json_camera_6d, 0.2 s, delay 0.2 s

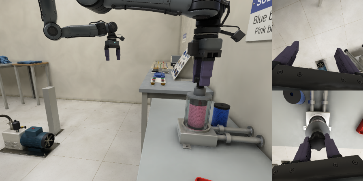R 202 -32 480, 0 96 27, 7 27 -96, 37. L -165 -231 1108, 3 97 23, -63 20 -75, 94. Base. Camera 297, 0 -96 -27
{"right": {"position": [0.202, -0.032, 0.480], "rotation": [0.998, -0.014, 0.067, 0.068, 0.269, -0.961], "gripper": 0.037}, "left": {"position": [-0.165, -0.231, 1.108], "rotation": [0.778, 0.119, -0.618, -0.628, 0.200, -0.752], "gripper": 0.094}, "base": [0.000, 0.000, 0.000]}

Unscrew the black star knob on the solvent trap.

{"right": {"position": [0.200, -0.032, 0.480], "rotation": [0.996, -0.021, 0.087, 0.090, 0.268, -0.959], "gripper": 0.049}, "left": {"position": [-0.166, -0.231, 1.109], "rotation": [0.778, 0.120, -0.617, -0.628, 0.200, -0.752], "gripper": 0.094}, "base": [0.000, 0.000, 0.000]}
